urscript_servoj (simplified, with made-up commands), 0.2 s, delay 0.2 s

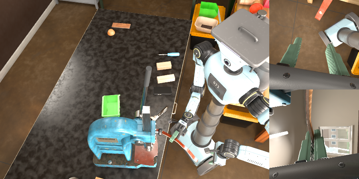R joints 5 -13 -37 99 -98 -9 -6, 477 108 283, 85 40 35, 33 12 -93, 3. L joints 127 77 -127 133 -86 72 -172, 339 298 251, 15 -16 -98, -71 -70 1, 48. Torso joints 518. Camera 797 441 1537, -20 -50 -84, -87 48 -8
right: servoj([0.0820, -0.2332, -0.6477, 1.7324, -1.7157, -0.1643, -0.0997])
right: rq_move(248)
left: servoj([2.2223, 1.3508, -2.2157, 2.3197, -1.5016, 1.2586, -3.0049])
left: rq_move(144)
set_torso([0.518])

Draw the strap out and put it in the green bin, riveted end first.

right: servoj([0.0857, -0.1557, -0.7498, 1.9540, -1.2502, -0.3654, -0.8395])
right: rq_move(255)
left: servoj([2.2197, 1.2987, -2.0874, 2.2765, -1.3854, 1.4347, -2.9971])
left: rq_move(137)
